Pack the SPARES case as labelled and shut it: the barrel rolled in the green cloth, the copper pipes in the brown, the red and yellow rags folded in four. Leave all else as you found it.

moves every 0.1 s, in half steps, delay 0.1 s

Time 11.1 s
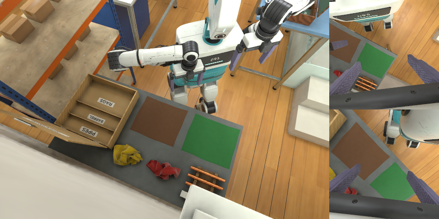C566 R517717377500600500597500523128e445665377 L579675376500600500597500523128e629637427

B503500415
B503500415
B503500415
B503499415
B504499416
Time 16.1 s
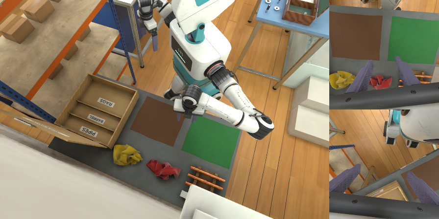C566 R471717451500600500549500413128e453665523 L520732333499600500599501486060e588686311

L520536427497468502500
L520536427496468501500
L520536427494468502500
L520536427495468503500
L520536427495468503500
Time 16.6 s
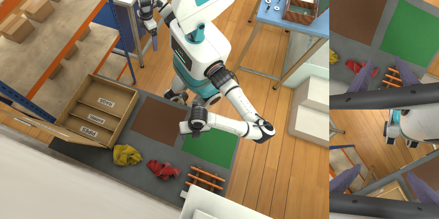C566 R471717451500600500549500413128e453665523 L525743313497600497598504517060e596702311

L520536427497468502500
L520536427497468502500
L520536427495468503500
L520536427494468502500
L520536427494468502500
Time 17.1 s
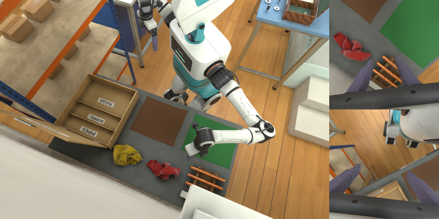C566 R471717451500600500549500413128e453665523 L531753294496600493588507546060e602711313

L518534428495468503500
L514528434496472505500
L509522440496476505500
L507518441496478505500
L508516443495478503500
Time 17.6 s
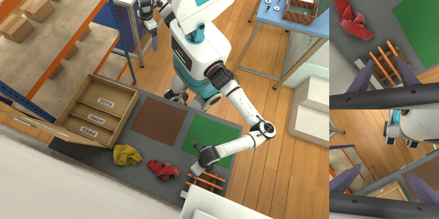C566 R471717451500600500549500413128e453665523 L535761275495599490573511568060e604713314

L508516443495478503500
L507518441495478506500
L506518442495476506500
L507518444496476505500
L508518443496478505500
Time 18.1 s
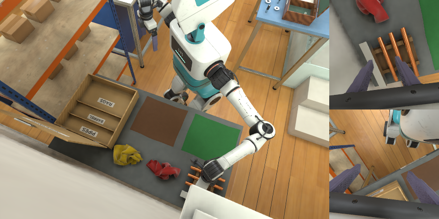C566 R471717451500600500549500413128e453665523 L537766259493599485555516582060e602711313

L508518443496478505500
L508518443496478505500
L509516447496480505500
L506510467497488502500
hold
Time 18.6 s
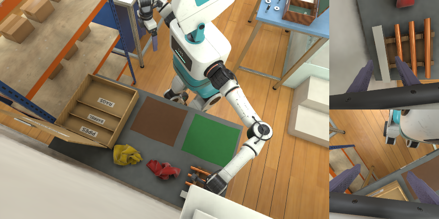C566 R471717451500600500549500413128e453665523 L539771244492598482538520591060e597707311

hold
L500500500498500501500
L500500500
hold
L500504500
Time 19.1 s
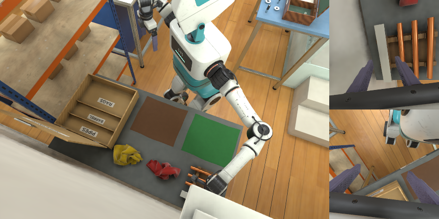C566 R471717451500600500549500413128e453665522 L539771244492598481537521591060e597707311

L499522496
L499542491
L498550487
L498550487
L496550488500500500500
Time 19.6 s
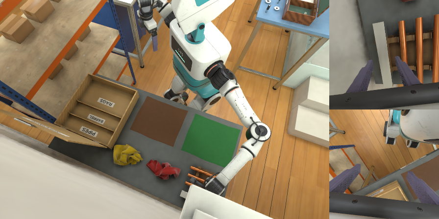C566 R471717451500600500549500413128e453665522 L539780242492598481537521591060e595707310

L497548490
L499538491
L498526494
L497520495e493508497
L498520497e495510496
